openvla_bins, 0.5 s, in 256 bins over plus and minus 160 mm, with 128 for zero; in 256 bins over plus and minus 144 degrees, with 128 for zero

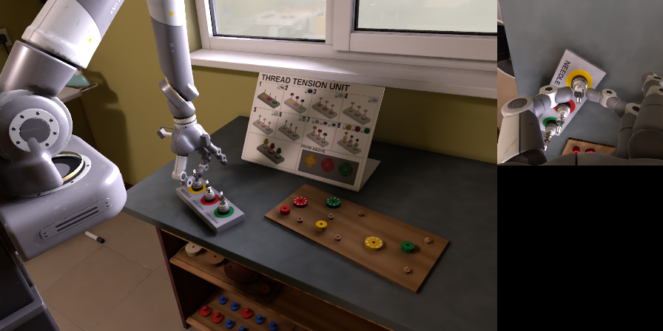R -155 38 1106, 9 85 51, 46 -49 74, 20, tips 0 -24 158, 30 110 168, 0 19 160, -30 111 168. Camera 1406, -9 -85 -51

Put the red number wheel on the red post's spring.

130 113 117 128 128 128 73 128 119 129 128 137 121 128 139 128 128 137 121
